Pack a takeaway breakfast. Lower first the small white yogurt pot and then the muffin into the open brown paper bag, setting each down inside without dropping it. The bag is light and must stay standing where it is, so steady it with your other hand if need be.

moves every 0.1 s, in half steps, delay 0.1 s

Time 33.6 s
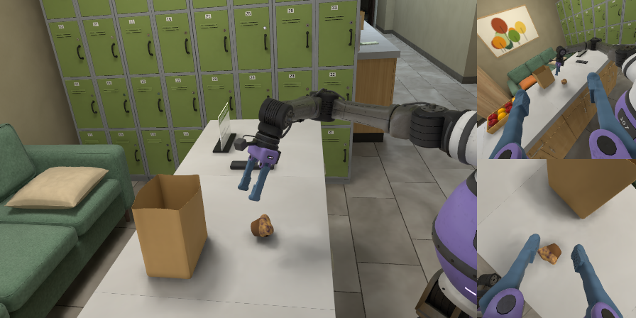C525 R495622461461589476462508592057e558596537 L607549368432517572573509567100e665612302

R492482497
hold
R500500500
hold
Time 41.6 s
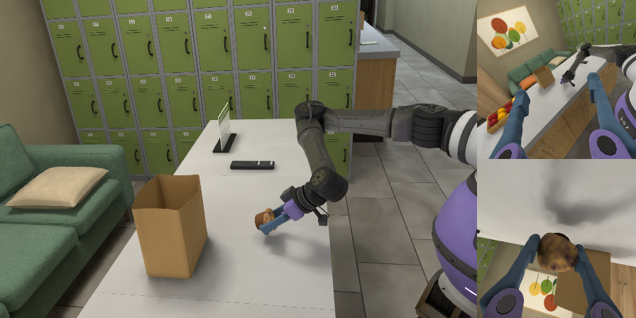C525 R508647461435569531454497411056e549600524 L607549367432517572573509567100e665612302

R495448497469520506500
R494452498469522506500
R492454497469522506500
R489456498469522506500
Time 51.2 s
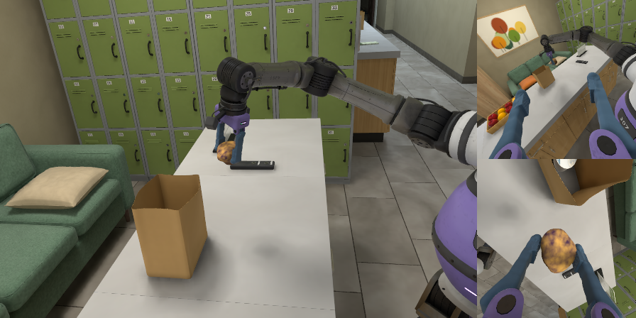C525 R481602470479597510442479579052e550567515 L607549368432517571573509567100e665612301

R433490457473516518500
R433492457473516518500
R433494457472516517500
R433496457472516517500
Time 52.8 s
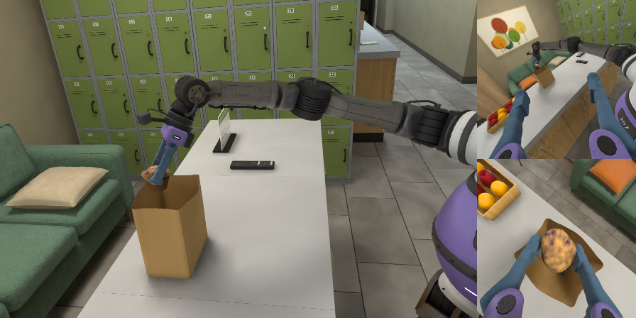C525 R442601445451583474469512594052e541574488 L607549367432517571573509567100e665612301

hold
R499498502
hold
hold
hold
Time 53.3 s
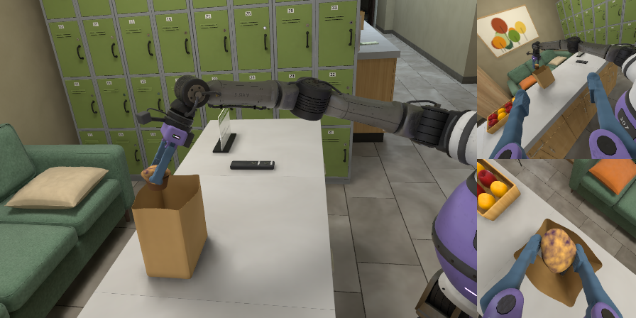C525 R442601445451583474469512594052e541574488 L607549367432517572573509567100e665612301

R501524503502494497500
R499550502504490493500
R496576499504492491500
R495592497502498489500
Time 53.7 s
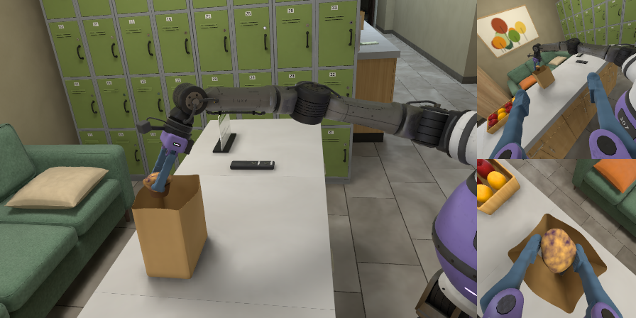C525 R441611445456586473465511593052e540578486 L607549368432517572573509567100e665612301

R495602497501500491500
R495602497502500494500
R497592498501500496500
R497578493
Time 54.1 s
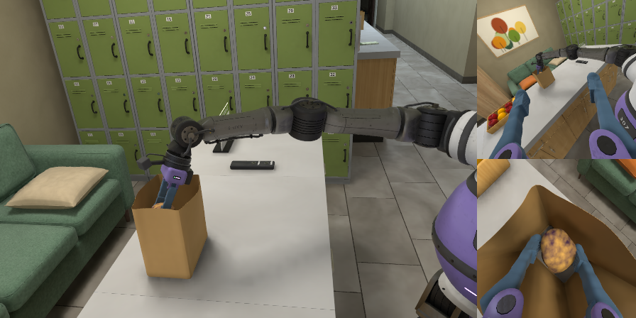C525 R440633444461588474466512593052e538588483 L607549368432517571573509567100e665612301

R499554494
R499534497
R500518500
R500508500500500500521
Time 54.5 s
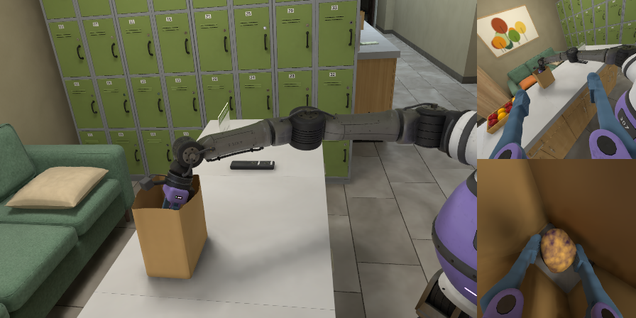C525 R440642443461588474466513593052e538592483 L607549368432517571573509567100e665612301

R500504500
hold
hold
R502496501
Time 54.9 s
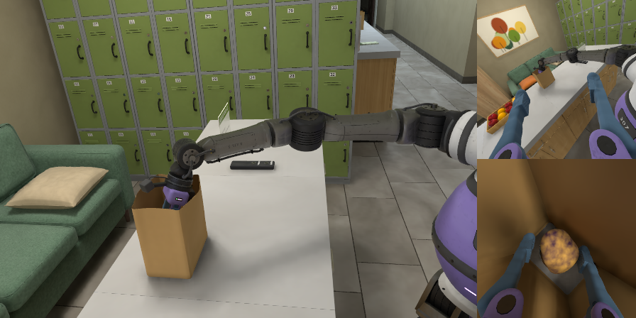C525 R440642443461588474466513593073e538593483 L607549367432517572573509567100e665613301

R502476501
R501454503
R501430506
R503412507
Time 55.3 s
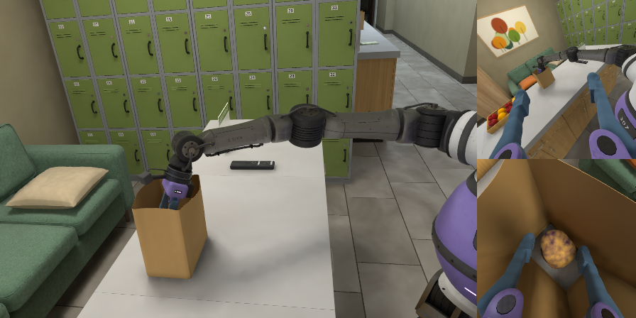C525 R440633444461588474466512593073e538588483 L607549367432517572573509567100e665612301

R506404506499500504500
R506404502500500507500
R505410503499502509500e513452521
R504420501498502511500e512456525
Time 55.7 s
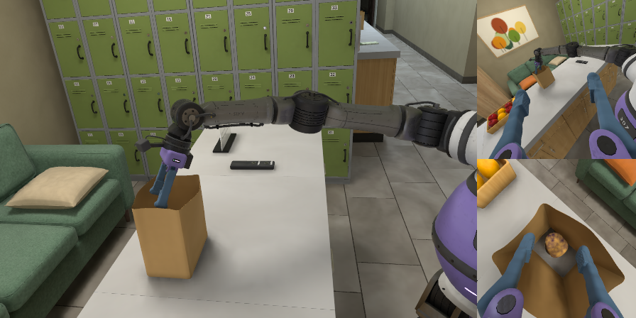C525 R441612445457586474466511593073e540578485 L607549368432517572573509567100e665612302

R503452502497500508500
hold
hold
hold
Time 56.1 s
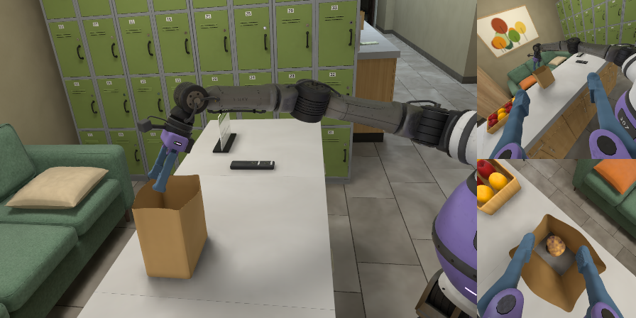C525 R442606445454584473465511593073e541575488 L607549368432517572573509567100e665612302

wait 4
R501500498
hold
hold
hold
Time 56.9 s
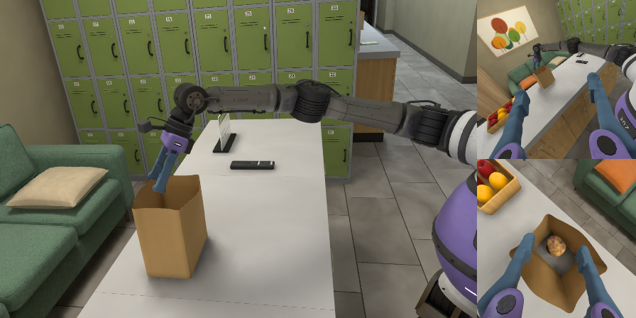C525 R442606445454584473465511593073e541575488 L607549367432517572573509567100e665612302

R500484500502502501500
R506466502501504503500
R527456503504504508500
R547456510508504510500
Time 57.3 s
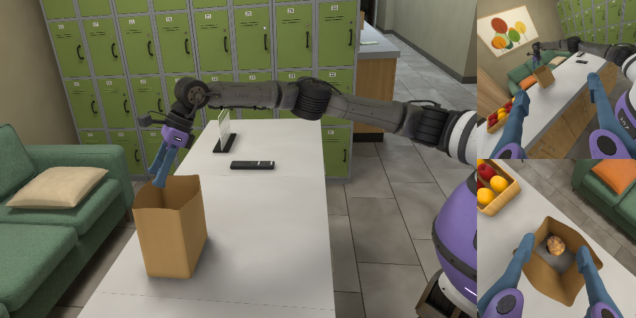C525 R444600445451583475467508594073e542572492 L607549367432517572573509567100e665612302

R565470515508502513500
R575486517510502514500
R580496518510504514500
R580500518510504514500e531496572
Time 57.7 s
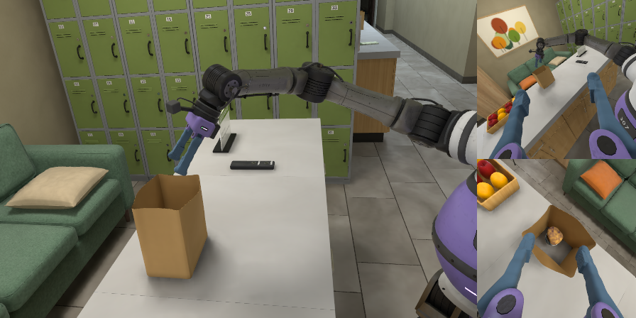C525 R460596449441579482469498595073e549568513 L607549368432517572573509567100e665613302

R568502517508502510500
R553502514505502503500
R532504507
R512502501503500499500
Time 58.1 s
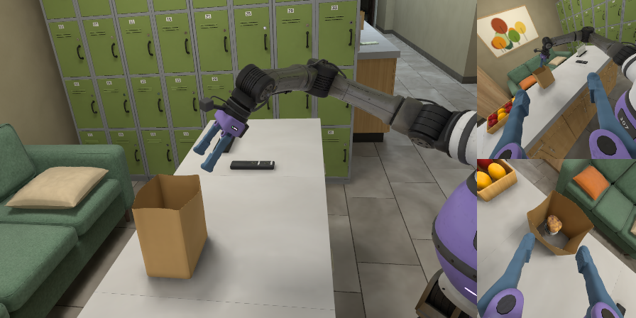C525 R471596452437576487471493596073e553569522 L607549368432517572573509567100e665612301

hold
R500500500500500500500
hold
hold
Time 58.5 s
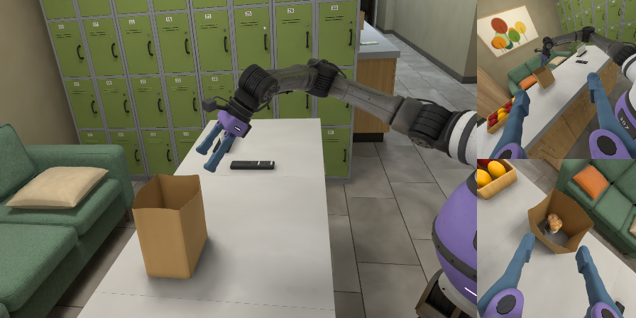C525 R472596452437576487471493595073e553569523 L607549368432517572573509567100e665612301

hold
hold
hold
hold
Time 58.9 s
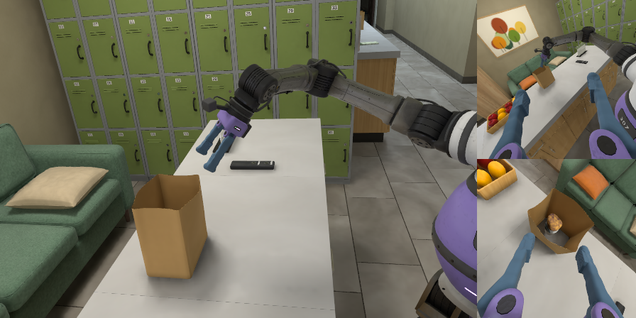C525 R472596452437576487471493595073e553569523 L607549368432517572573509567100e665612301

hold
hold
hold
hold
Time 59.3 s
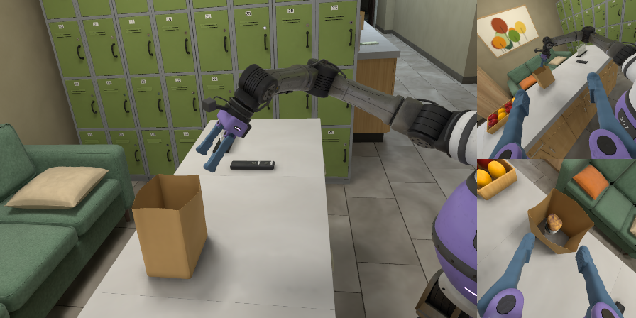C525 R472596452437576487471493595073e553569522 L607549367432517572573509567100e665612301

done
